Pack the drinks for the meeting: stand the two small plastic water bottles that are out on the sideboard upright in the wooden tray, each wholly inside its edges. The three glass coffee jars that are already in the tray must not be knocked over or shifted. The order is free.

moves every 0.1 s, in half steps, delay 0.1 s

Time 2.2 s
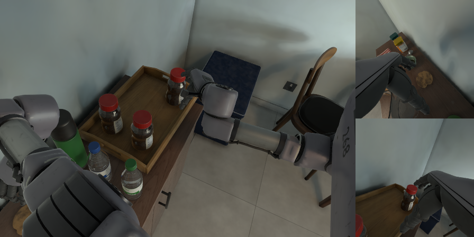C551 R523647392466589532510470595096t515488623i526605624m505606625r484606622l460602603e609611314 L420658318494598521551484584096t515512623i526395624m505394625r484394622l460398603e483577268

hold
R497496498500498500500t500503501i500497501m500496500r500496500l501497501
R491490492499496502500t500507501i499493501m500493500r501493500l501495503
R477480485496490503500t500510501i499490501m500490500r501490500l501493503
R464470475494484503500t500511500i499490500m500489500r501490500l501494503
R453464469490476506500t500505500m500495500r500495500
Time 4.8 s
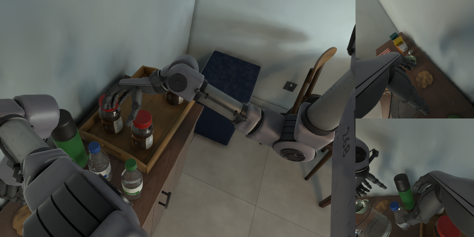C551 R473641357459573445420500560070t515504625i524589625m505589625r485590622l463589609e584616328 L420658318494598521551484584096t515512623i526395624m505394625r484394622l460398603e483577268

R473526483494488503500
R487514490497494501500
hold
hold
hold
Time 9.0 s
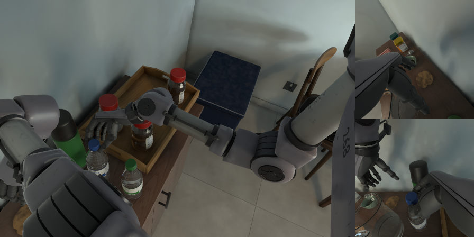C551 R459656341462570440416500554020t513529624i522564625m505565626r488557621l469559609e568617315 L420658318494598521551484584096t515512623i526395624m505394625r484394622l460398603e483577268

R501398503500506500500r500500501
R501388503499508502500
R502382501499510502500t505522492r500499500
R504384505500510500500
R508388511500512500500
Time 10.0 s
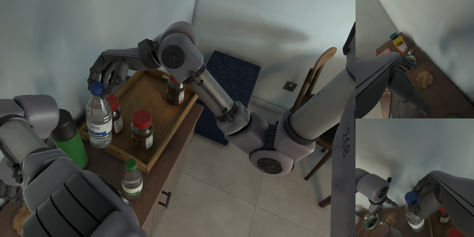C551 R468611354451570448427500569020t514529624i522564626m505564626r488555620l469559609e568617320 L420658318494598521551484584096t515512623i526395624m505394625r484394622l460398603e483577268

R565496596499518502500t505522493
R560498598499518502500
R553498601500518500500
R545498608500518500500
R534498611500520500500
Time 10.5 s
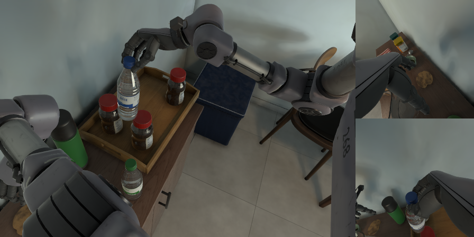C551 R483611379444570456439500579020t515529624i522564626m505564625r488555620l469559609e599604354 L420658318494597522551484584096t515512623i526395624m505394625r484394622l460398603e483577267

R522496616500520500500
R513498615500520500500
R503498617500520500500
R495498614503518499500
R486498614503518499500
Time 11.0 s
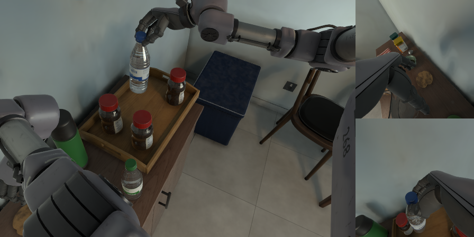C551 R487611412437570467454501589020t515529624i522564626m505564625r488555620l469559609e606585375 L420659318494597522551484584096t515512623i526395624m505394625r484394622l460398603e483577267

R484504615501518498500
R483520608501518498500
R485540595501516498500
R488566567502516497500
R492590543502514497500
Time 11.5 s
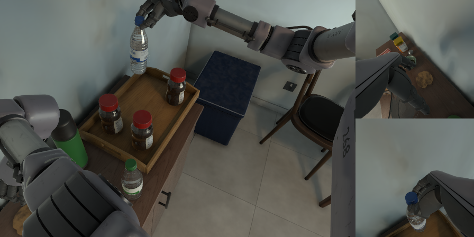C551 R484617436434571475466501594020t515529624i522564626m505564625r488555620l469559609e592589376 L420658318494597521551484584096t515512623i526395624m505394625r484394622l460398603e483577268

R495608518501514498500
R498612503503512499500
R497614496503512499500
R497606494501510498500
R496584495
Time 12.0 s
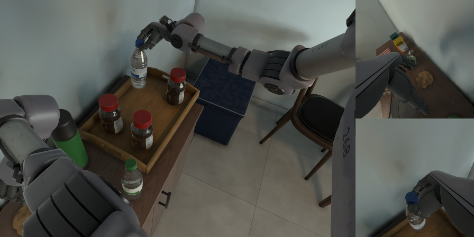C551 R483644441432572484477500597020t515529624i522564626m505564625r488555620l469559609e579600367 L420659318494598521551484584096t515512623i526395624m505394625r484394622l460398603e483577268

R497562498
R498544499
R500532500
R500520500500502500500
R500512500
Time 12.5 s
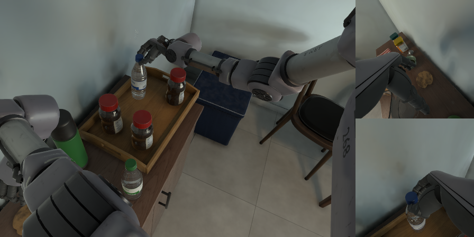C551 R483659440433572485478500598020t515529624i522564626m505564625r488555620l469559609e571603362 L420658318494598521551484584096t515512623i526395624m505394625r484394622l460398603e483577268

hold
hold
hold
R502504501t502511497i499493498m500496498
R502502501t499500500i500499500m500499500
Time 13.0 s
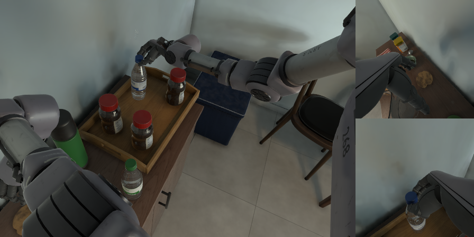C551 R482659440432572485479500598020t516529624i522564626m505564625r488555620l469559609e570603362 L420658318494597521551484584096t515512623i526395624m505394625r484394622l460398603e483577268

Rt500499500i500501500m500501500r500501500l500501500
R504500497
R503498499t500500499i500501500m500502500r500502500l500502500
R502498501t500499500i500501500m500502500r500502500l500502500
R502498501t500496500i500505500m500505500r499506500l499505500
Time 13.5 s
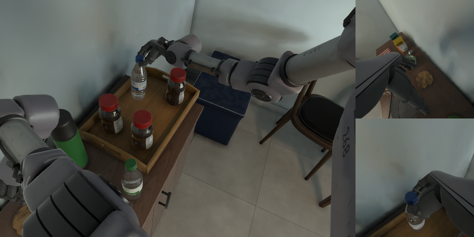C551 R483659440433572485479500598024t516526624i522567626m505566625r488557620l469561609e571603362 L420658318494598521551484584096t515512623i526395624m505394625r484394622l460398603e483577268

R502496501t499493500i501509499m500508500r499512501l498509500
Rt499491500i501510499m500510500r499513501l497515500
R502496501t500490500i501510500m500511500r499514501l497516500
R506494501t500489500i501509500m500511500r499515500l497514500
R512488502t500489500i501510500m500511500r499516500l498512500
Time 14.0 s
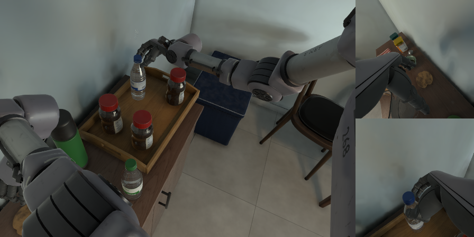C551 R484658441432572485479500598051t515514624i524580626m505580625r487576622l465580610e572603363 L420658318494598521551484584096t515512623i526395624m505394625r484394622l460398603e483577268

R525478505t500489500i501510500m500511500r499515500
R536464506t500489500i501511500m500511500r499513500l499506499
R549452507t500489500i501511500m500511500r499511500l498509497
R554446498500498500500t500489500i501511500m500511500r499511500l498509496
R547450474502494501500t500490499m500510500r499510500l498508496
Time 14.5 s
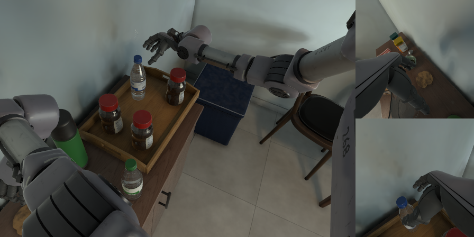C551 R493648442433573485479500598087t515496624i525598626m505598625r485598622l462593607e587600366 L420658318494598522551484584096t515512623i526395624m505394625r484394622l460398603e483577268

R533458445502488501500i501506500l498507496
R515476417502482501500
R502488398504478500500
R496496390506476501500t500499500
R493500386505474503500
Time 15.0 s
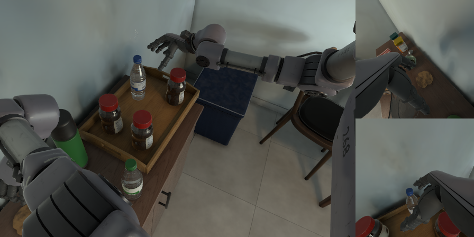C551 R498642423435573479466497594096t515490623i526603625m505604625r484604622l461597606e603597364 L420658318494598521551484584096t515512623i526395624m505394625r484394622l460398603e483577268

R491502385505470503500
R491504385506468501500
R492508383506468501500
R494512384506468501500
R493516386504468500500
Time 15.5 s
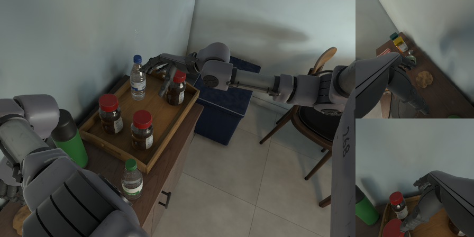C551 R496643393441574468444491582096t515489623i526603625m505604625r484604622l461597606e611601352 L420658318494598521551484584096t515512623i526395624m505394625r484394622l460398603e483577268

R494518384506466501500
R494524384506468501500
R495526387506470501500
R495528387504472500500
R497530391504474500500
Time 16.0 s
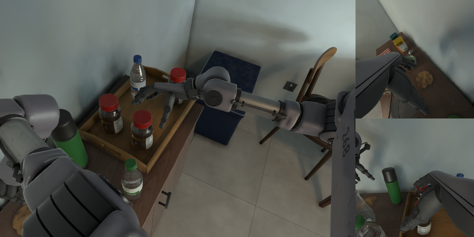C551 R495649360452576457423486562096t515489623i526603625m505604625r484604622l461597606e610609330 L420658318494598521551484584096t515512623i526395624m505394625r484394622l460398603e483577268

R496530401502480501500
R497526416502484501500
R498520439502490501500
R500512463500494500500
R500506484
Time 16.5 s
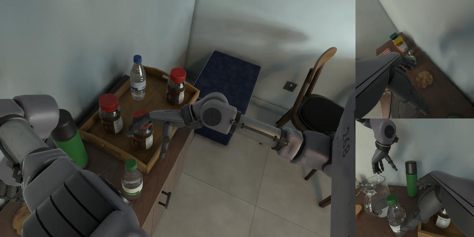C551 R495655342456577453416484552096t515489623i526603625m505604625r484604622l461598605e607612314 L420658318494598521551484584096t515512623i526395624m505394625r484394622l460398603e483577268

R500502496500498500500
R500500500
hold
R497500501t500505501i500499500m500499500r500499500l500499500
R495508497i500496500m500495500r500495500
R493518492t500509502i500499500m500498500
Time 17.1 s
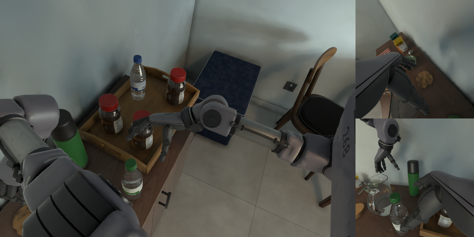C551 R495656341457577453416484551095t515492624i525600626m505604625r484603622l462596606e606612312 L420658318494597521551484584096t515512623i526395624m505394625r484394622l460398603e483577268

R488534484t500501500i500504499r500499500
R481548478i500503498m500499500r500499500
R476566468t500506501i500502499m500497500
R475576463t500499500i500503499m500499500r500499500
R477572464i500501500m500499500
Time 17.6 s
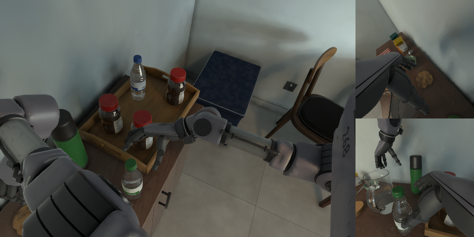C551 R491665336457577452415484551088t515496625i525599626m505600625r484600622l462594607e600614307 L420658318494598521551484584096t515512623i526395624m505394625r484394622l460398603e483577268

R480562470i500499500
R485550478
R491538483
R494524490
R497516494
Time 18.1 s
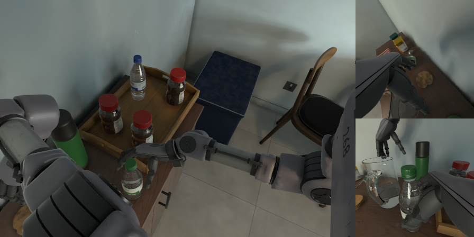C551 R486681329457577452416484551089t515495625i525599626m505599625r485599622l462594607e591615303 L420658318494598521551484584096t515512623i526395624m505394625r484394622l460398603e483577268

hold
hold
hold
hold
R512500507
R520498514
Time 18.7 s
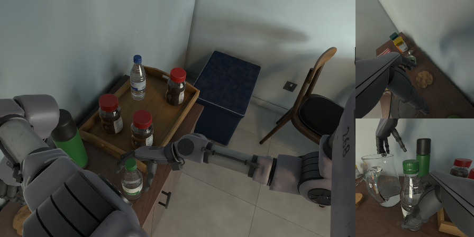C551 R486682328457577452416484551089t515495625i525599626m505599625r485599622l462594607e592615303 L420658318494598521551484584096t515512623i526395624m505394625r484394622l460398603e483577268

R518500513
hold
hold
R500500500
Rt500501500m500498500r500499500l501497501
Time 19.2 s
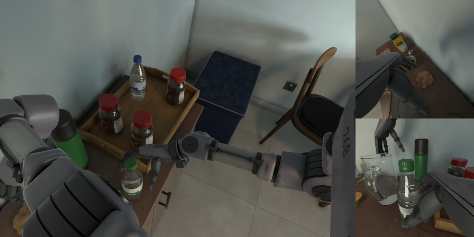C551 R489682330457577453416484551089t515495625i525599626m505599625r485599622l462594607e594615304 L420658318494598521551484584096t515512623i526395624m505394625r484394622l460398603e483577268

Rt500504500i500496500m500495500r500495500l501494502
Rl501494502
Rt500504500i500497500m500495500r500495500l501496500
Rt500504500i500497500m500495500r500495500l500498499
Ri500497500m500495500r500495500
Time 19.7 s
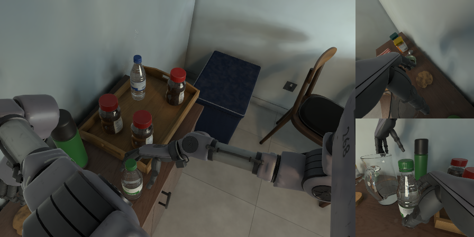C551 R489682330457577453416484551080t515499625i525595626m505594625r485594622l464584611e594615304 L420658318494598521551484584096t515512623i526395624m505394625r484394622l460398603e483577268

Rt500503500i500497500m500495500r500495500
Rt500503500i500497500m500495500r500495500l500498499
Rt500503500i500497500m500495500r500495500l501495500
Rt500503500i500497500m500495500r500495500l501494500
Rt500503500i500502500m500495500r500495500l501494500
